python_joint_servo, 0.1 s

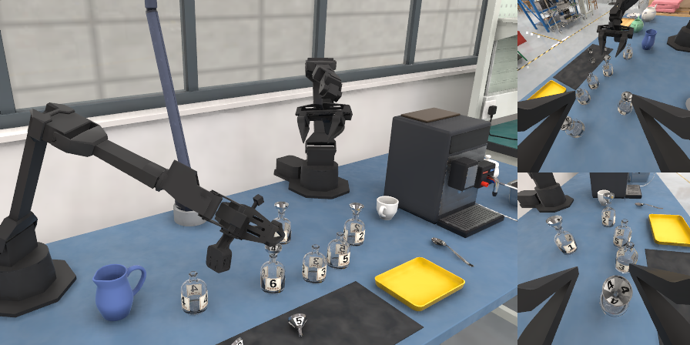R joints 39 24 91 62 50 86, 390 -24 133, -8 80 -59, 99 12 1, 60. L joints 39 -41 133 25 38 138, 263 236 265, 44 -69 -58, -89 -43 -15, 66. Camera 1073 -605 631, -73 58 -37, 62 78 1
right.servo_j([0.683, 0.413, 1.588, 1.086, 0.867, 1.498])
right.gripper.move(0.060)
left.servo_j([0.688, -0.716, 2.319, 0.432, 0.657, 2.415])
left.gripper.move(0.066)

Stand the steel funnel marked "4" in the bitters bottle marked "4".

right.servo_j([0.632, 0.426, 1.583, 1.089, 0.915, 1.461])
